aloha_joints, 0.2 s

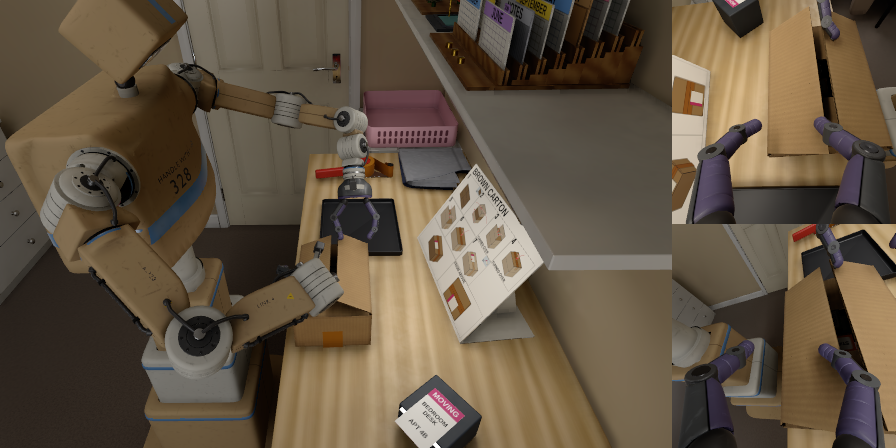R joints 53 39 -59 89 -68 21 143, 346 -100 175, -20 80 -56, 93 -2 -36, 76, tips 0 -43 146, 0 49 147. L joints 67 18 -61 60 -71 3 120, 480 55 170, 3 -65 -76, -100 2 -5, 61, tips 0 43 145, 0 -34 146. Torso joints 589. Base. Camera 435 -843 872, -1 80 -60, 100 0 -2
[1.167, 0.311, -1.071, 1.055, -1.245, 0.044, 2.098, 0.48, 0.000, 0.043, 0.145, 0.000, -0.034, 0.146, 0.919, 0.677, -1.038, 1.552, -1.193, 0.373, 2.501, 0.60, 0.000, -0.043, 0.146, 0.000, 0.049, 0.147, 0.589, 0.000, 0.000, 0.000]

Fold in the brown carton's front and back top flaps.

[1.194, 0.437, -1.080, 1.214, -1.210, 0.064, 2.195, 0.52, 0.000, 0.046, 0.145, 0.000, -0.035, 0.147, 0.919, 0.700, -0.962, 1.630, -1.202, 0.413, 2.624, 0.65, 0.000, -0.043, 0.146, 0.000, 0.055, 0.146, 0.589, 0.000, 0.000, 0.000]
